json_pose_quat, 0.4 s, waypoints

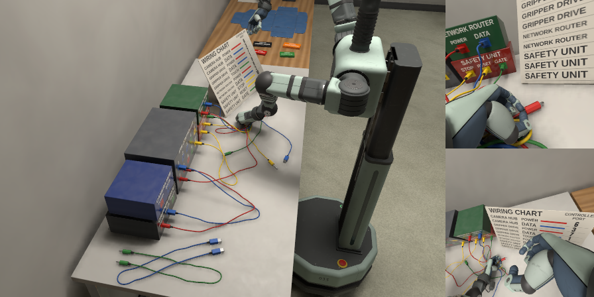R 479 -310 1156, -11 84 -53, 65 -34 -68, 15, tips 14 20 91, 14 59 91, 5 36 62, -8 34 56. L 484 -120 801, 18 -53 -83, -95 -32 0, 0, tips 15 -29 90, 16 -44 91, 6 -36 62, -8 -34 55. Base. Camera 240 1323 1867, 18 -74 -65, -97 -22 -1
{"right": {"position": [0.479, -0.310, 1.156], "rotation": [0.470, -0.809, -0.330, -0.123], "gripper": 0.015, "thumb": [0.014, 0.020, 0.091], "index": [0.014, 0.059, 0.091], "middle": [0.005, 0.036, 0.062], "ring": [-0.008, 0.034, 0.056]}, "left": {"position": [0.484, -0.120, 0.801], "rotation": [0.173, 0.776, -0.557, 0.239], "gripper": 0.000, "thumb": [0.015, -0.029, 0.090], "index": [0.016, -0.044, 0.091], "middle": [0.006, -0.036, 0.062], "ring": [-0.008, -0.034, 0.055]}, "base": [0.000, 0.000, 0.000]}

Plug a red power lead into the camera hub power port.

{"right": {"position": [0.479, -0.309, 1.156], "thumb": [0.014, 0.020, 0.090]}, "left": {"position": [0.484, -0.120, 0.807], "thumb": [0.015, -0.033, 0.088], "index": [0.017, -0.040, 0.089], "middle": [0.006, -0.036, 0.058], "ring": [-0.008, -0.034, 0.051]}}
